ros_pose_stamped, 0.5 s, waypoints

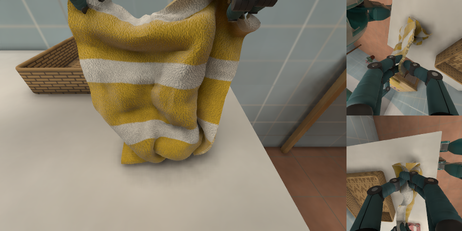R 387 -76 231, 13 0 -99, -99 7 -13, 0, tips 0 -5 142, 12 -2 141, -12 10 145. L 417 102 235, -22 -55 -81, 86 28 -42, 0, tips 0 7 142, 12 -7 145, -12 -9 145. Base. Head 0 42. Camera 192 0 246, 74 0 -67, 0 -100 0
right_pose: {position: {x: 0.3871, y: -0.0760, z: 0.2305}, orientation: {x: -0.681, y: 0.729, z: -0.043, w: 0.047}}
right_gripper: {position: 0.0000}
right_thumb: {thumb_x: 0.0000, thumb_y: -0.0045, thumb_z: 0.1418}
right_index: {index_x: 0.0115, index_y: -0.0018, index_z: 0.1406}
right_middle: {middle_x: -0.0115, middle_y: 0.0095, middle_z: 0.1451}
left_pose: {position: {x: 0.4172, y: 0.1024, z: 0.2345}, orientation: {x: 0.518, y: 0.797, z: -0.303, w: 0.062}}
left_gripper: {position: 0.0000}
left_thumb: {thumb_x: 0.0000, thumb_y: 0.0066, thumb_z: 0.1422}
left_index: {index_x: 0.0115, index_y: -0.0068, index_z: 0.1449}
left_middle: {middle_x: -0.0115, middle_y: -0.0087, middle_z: 0.1449}
base: {forward: 0.0000, left: 0.0000, turn_left: 0.000}
head: {pan: 0.000, tilt: 0.732}

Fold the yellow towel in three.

right_pose: {position: {x: 0.4160, y: -0.0845, z: 0.2958}, orientation: {x: -0.685, y: 0.711, z: -0.113, w: 0.114}}
right_thumb: {thumb_x: 0.0000, thumb_y: 0.0118, thumb_z: 0.1322}
right_index: {index_x: 0.0115, index_y: -0.0065, index_z: 0.1379}
right_middle: {middle_x: -0.0115, middle_y: -0.0087, middle_z: 0.1369}
left_pose: {position: {x: 0.4290, y: 0.1069, z: 0.2972}, orientation: {x: 0.543, y: 0.783, z: -0.256, w: 0.162}}
left_thumb: {thumb_x: 0.0000, thumb_y: -0.0115, thumb_z: 0.1320}
left_index: {index_x: 0.0115, index_y: 0.0082, index_z: 0.1376}
left_middle: {middle_x: -0.0115, middle_y: 0.0070, middle_z: 0.1371}
